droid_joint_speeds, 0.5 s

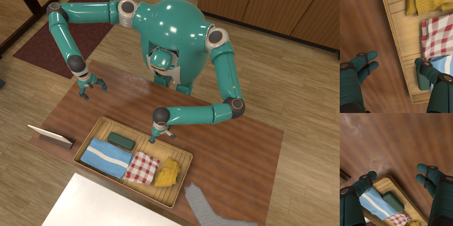R joints 87 79 -76 116 97 -82 -95, 411 -271 964, -1 0 -100, -87 49 1, 79, tips 0 -49 146, 12 48 147, -12 48 146. L joints 78 52 -61 99 -95 90 45, 473 137 930, 1 -8 -100, 95 -30 3, 73, tips 0 46 145, 12 -45 147, -12 -44 146. Torso joints 478. Base. Camera 766 326 1878, -40 -18 -90, -41 91 0

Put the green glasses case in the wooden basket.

[0.00, 0.00, 0.00, 0.00, 0.00, 0.00, 0.00, 0.37, 0.000, 0.000, 0.000, 0.000, 0.000, 0.000, 0.000, 0.000, 0.000, -0.19, 0.65, 0.13, 0.47, 0.13, 0.03, -0.48, 0.37, 0.000, 0.006, 0.000, 0.000, -0.005, 0.000, 0.000, -0.005, 0.000, 0.000, 0.000, 0.000, 0.000]
